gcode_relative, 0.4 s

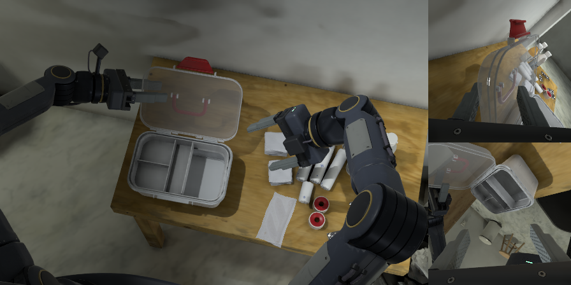R 477 -134 256, -15 72 -68, -57 -62 -54, 82. L 598 131 142, 30 -88 -36, -69 -46 56, 48. Camera 2 -178 1568, 33 10 -94, 23 -97 -3

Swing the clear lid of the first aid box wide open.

T1 G91 G1 X-1.8 Y-50.6 Z-26.4 A-7.7 B-6.1 C12.6 S75.0
T2 G91 G1 X16.5 Y-0.1 Z-32.6 A-3.5 B11.9 C7.0 S47.5
